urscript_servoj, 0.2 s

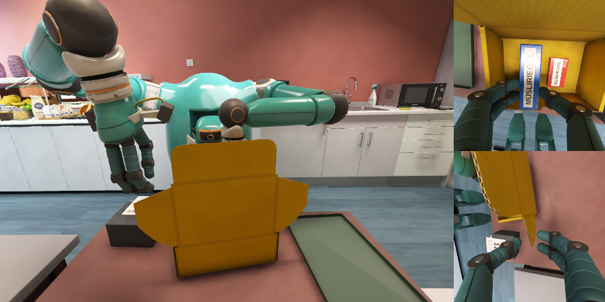R joints 106 51 -75 68 -67 100 -130, 537 -161 1057, -19 13 -97, 97 -12 -20, 24, tips 0 -21 145, 12 20 147, -12 20 147. L joints 90 38 -70 105 -99 91 -6, 427 25 914, 6 -1 -100, -1 -100 1, 28, tips 0 22 145, 12 -22 146, -12 -22 146. Torso joints 465. Base. Camera 889 -68 1212, -94 15 -31, 17 99 -3
servoj([1.8517, 0.8973, -1.3095, 1.1876, -1.1746, 1.7386, -2.2722]) # right
rq_move(207) # right
set_thumb([0.000, -0.021, 0.145]) # right
set_index([0.012, 0.020, 0.147]) # right
set_middle([-0.012, 0.020, 0.147]) # right
servoj([1.5742, 0.6707, -1.2161, 1.8323, -1.7239, 1.5822, -0.1076]) # left
rq_move(199) # left
set_thumb([0.000, 0.022, 0.145]) # left
set_index([0.012, -0.022, 0.146]) # left
set_middle([-0.012, -0.022, 0.146]) # left
set_torso([0.465])
set_base([0.000, 0.000, 0.0000])

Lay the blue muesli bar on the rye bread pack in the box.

servoj([1.8517, 0.8969, -1.3095, 1.1867, -1.1747, 1.7388, -2.2723]) # right
set_thumb([0.000, -0.020, 0.145]) # right
servoj([1.5263, 0.6550, -1.2532, 1.8182, -1.7835, 1.5383, -0.1143]) # left
rq_move(229) # left
set_thumb([0.000, 0.014, 0.143]) # left
set_index([0.012, -0.015, 0.144]) # left
set_middle([-0.012, -0.016, 0.145]) # left
set_base([0.000, 0.000, -0.0001])
